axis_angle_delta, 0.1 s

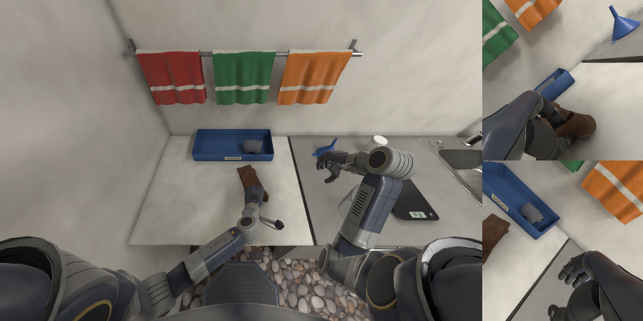R 435 -305 490, 0 0 -100, 99 14 0, 43, tips 15 18 124, 21 75 125, 4 76 125, -13 76 122, -28 78 109. L 438 -79 302, 43 -9 -90, -88 18 -44, 7, tips 15 -32 124, 17 -55 126, 5 -53 126, -13 -48 122, -28 -49 109. Base. Head 0 52. Camera 107 -1 985, 62 0 -79, 0 -100 0

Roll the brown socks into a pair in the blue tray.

right position: 0.0 0.0 0.0; gripper: 4.2; thumb: 0.0 0.0 0.0; ring: 0.0 0.0 0.0; little: 0.0 0.0 0.0
left position: 0.1 0.0 0.7; rotation: 0.11 0.93 0.34 5.2; gripper: 0.0; thumb: 0.4 -3.1 -1.3; index: 0.2 1.9 -0.8; middle: 0.0 1.2 -0.5; ring: 0.1 0.4 -0.2; little: 0.0 0.0 0.0
base: 0.0 0.0 0.0
